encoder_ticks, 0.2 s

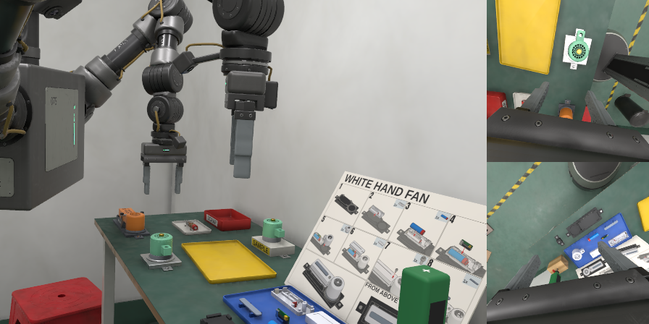R joints -34 141 42 97 -79 39 135, 497 -392 331, 0 0 -100, 0 100 0, 110. L joints 140 11 -138 144 -33 8 -46, 337 169 174, 0 -1 -100, -95 -32 0, 70. Torso joints 688. Camera 454 -1014 414, 8 99 -13, 100 -7 6
1660,3656,2526,3157,1154,2494,3579,110,3646,2175,482,3686,1674,2144,1520,70,688

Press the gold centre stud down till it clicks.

1659,3657,2527,3157,1154,2494,3581,110,3645,2177,482,3686,1673,2143,1519,70,688
